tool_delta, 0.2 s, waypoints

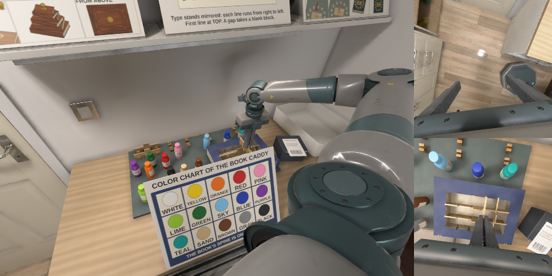R 182 581 600, 0 100 0, 94 0 34, 3. L -656 364 -199, 0 100 0, 71 0 71, 128. Base. Head -45 42. Camera 696, 0 67 74, 100 0 0

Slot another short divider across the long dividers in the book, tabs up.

R500498503501495499497 L500500500 B500500500 E500500
